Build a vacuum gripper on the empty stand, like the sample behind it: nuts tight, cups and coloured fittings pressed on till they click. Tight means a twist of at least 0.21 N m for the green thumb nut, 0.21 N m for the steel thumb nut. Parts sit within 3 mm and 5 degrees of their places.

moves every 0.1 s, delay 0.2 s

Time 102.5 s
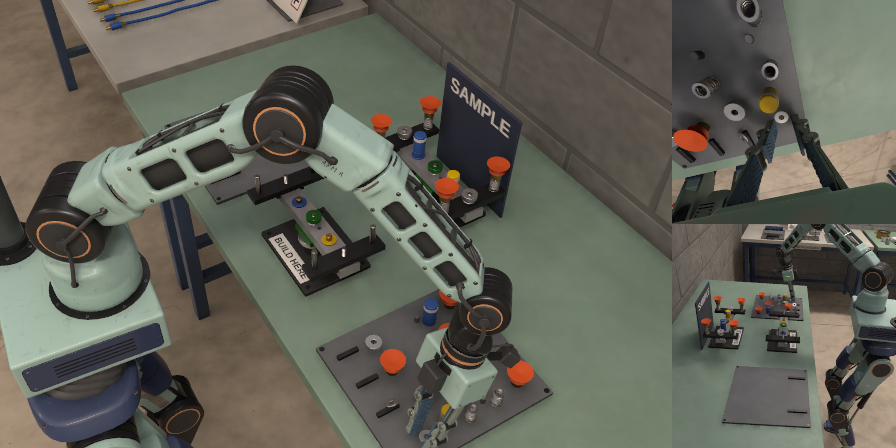C546 R529767397479597487551500414030e482642429

R501498499500491500500
R500499500500494500500
R500500500500497500500
hold
hold
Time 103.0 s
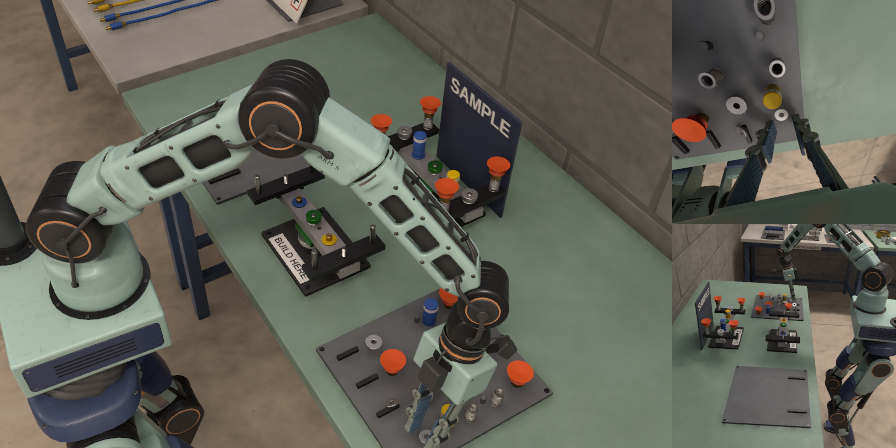C546 R529766396481597485560499420030e480640429

hold
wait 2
R500503500
R500505500
R500505500
R500504500
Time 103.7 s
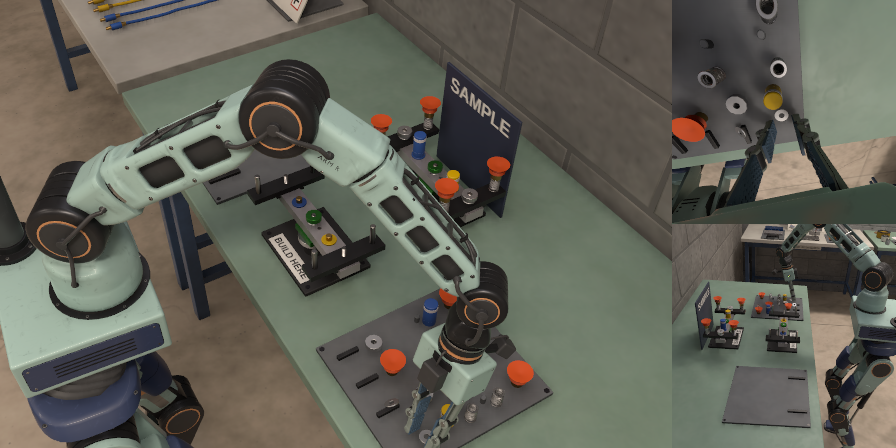C546 R529767396480597485560499420030e481641429

hold
R500503500500500500490
hold
hold
hold
